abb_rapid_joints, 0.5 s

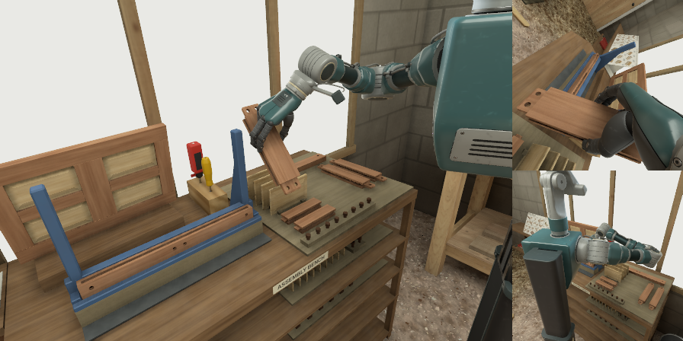R joints 59 52 -57 132 56 -71 0, 468 -65 296, 37 -14 -92, 40 91 2, 61, tips 15 8 124, 23 85 125, 7 83 125, -10 43 56, -22 42 51. Torso joints 791. Base. Camera 132 591 567, 46 -78 -43, -88 -47 -8
MoveAbsJ [59.1,51.7,-57.4,132.0,56.0,-71.1,-0.3], vmax, fine, tool0;
g_MoveTo 61.1;
Set_thumb [14.6,8.2,124.4];
Set_index [23.2,85.4,125.4];
Set_middle [6.8,83.1,124.8];
Set_ring [-10.3,43.2,56.1];
Set_little [-21.8,42.2,51.2];
Set_torso [790.6];
Set_base [0.0,0.0,0.0];

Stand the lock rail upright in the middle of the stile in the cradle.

MoveAbsJ [65.4,23.3,-72.6,120.9,23.0,-81.4,5.1], vmax, fine, tool0;
g_MoveTo 46.1;
Set_thumb [18.6,55.5,111.4];
Set_index [21.4,57.5,120.5];
Set_middle [5.7,59.5,118.9];
Set_ring [-10.6,42.6,55.6];
Set_little [-22.0,42.0,51.6];
Set_torso [791.4];
